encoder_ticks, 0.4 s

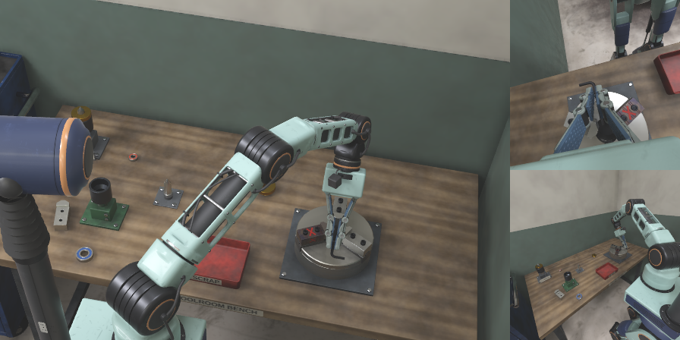R joints 33 59 2 60 -18 89 -26, 429 -343 147, -53 1 -85, 1 100 0, 6. Torso joints 396. Base. Camera -752 -324 1592, 68 11 -72, 18 -98 3
2426,2722,2071,2733,1847,3063,1749,6,396,0,0,2048

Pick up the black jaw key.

2424,2763,2065,2746,1847,3013,1769,5,397,0,0,2048
